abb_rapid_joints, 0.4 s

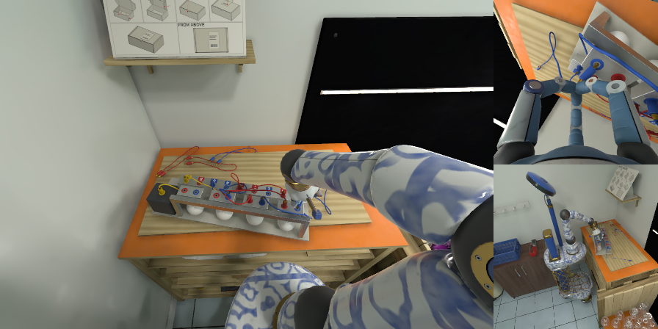R joints -52 -12 -43 140 -47 43 -32, 391 -59 1060, 31 -32 -90, 31 92 -22, 0, tips 0 -7 134, 5 4 133, -7 5 134. Torso joints 571. Base. Head -3 46. Camera 21 146 1597, 70 -4 -72, -5 -100 0
MoveAbsJ [-52.3,-12.5,-43.1,139.6,-46.5,42.9,-32.0], vmax, fine, tool0;
g_MoveTo 0.0;
Set_thumb [0.0,-6.5,133.9];
Set_index [4.6,3.5,133.3];
Set_middle [-6.8,5.2,134.5];
Set_torso [571.1];
Set_base [0.0,0.0,0.0];
Set_head [-3.0,45.8];

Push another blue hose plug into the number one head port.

MoveAbsJ [-53.4,-15.3,-42.1,139.5,-42.5,46.6,-34.2], vmax, fine, tool0;
g_MoveTo 0.2;
Set_thumb [0.0,2.4,127.3];
Set_index [-4.2,-2.3,125.8];
Set_middle [4.6,-2.9,125.3];
Set_head [-3.0,45.9];
